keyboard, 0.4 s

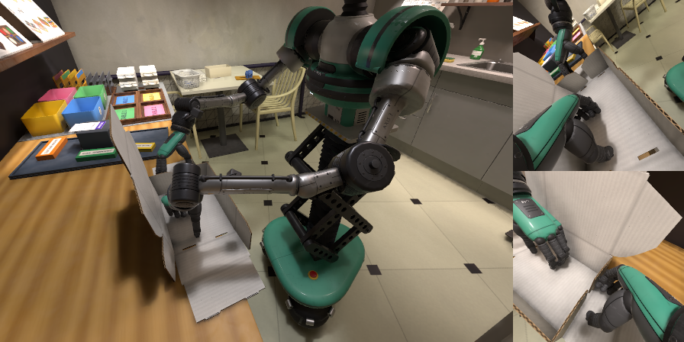R -235 433 599, 26 93 -25, -77 5 -64, 46, tips 15 17 124, 21 77 125, 4 77 125, -13 78 122, -28 80 109. L -165 454 431, -2 100 0, 48 0 -88, 66, tips 15 -6 124, 22 -87 125, 4 -88 125, -13 -88 122, -27 -90 109. Base. Camera 1291, 0 57 82, 100 0 0

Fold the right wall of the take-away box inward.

R> a47 r3 w34 i9 e2 j3 ring 0 -2 0 little 0 -1 0 L> x15 index -1 0 0
